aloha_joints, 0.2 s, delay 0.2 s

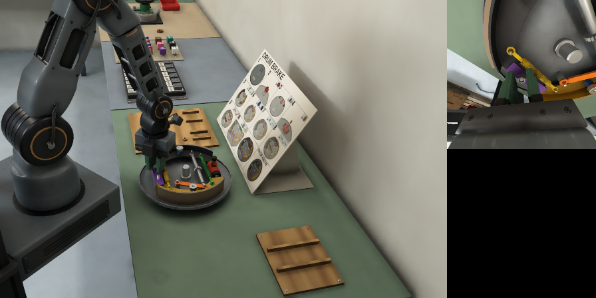R joints 13 21 139 0 20 -28, 348 -68 70, 0 0 -100, 26 -96 0, 20. Torso joints 587. Base. Camera -394 -749 807, 70 44 -56, 57 -82 7
[0.230, 0.371, 2.424, -0.004, 0.346, -0.493, 0.21, 0.587, 0.000, 0.000, 0.000]

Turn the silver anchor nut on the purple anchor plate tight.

[0.231, 0.371, 2.425, -0.002, 0.345, -1.401, 0.21, 0.587, 0.000, 0.000, 0.000]
